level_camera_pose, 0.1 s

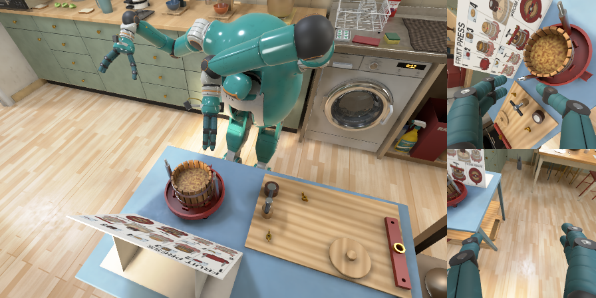R -480 517 948, -26 65 -72, -96 -16 21, 126, tips 0 -75 146, 12 74 147, -12 74 147. L -73 544 527, -10 77 -63, -13 62 77, 48, tips 0 33 145, 12 -32 146, -12 -32 147. Base. Camera 1581, -3 73 68, 100 5 0
R380629487474565428404484521126t500500500i500500500m500500500 L482636382490577437487562577048t500500500i500500500m500500500 B500500500

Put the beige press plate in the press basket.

L492634375487580442474554580048
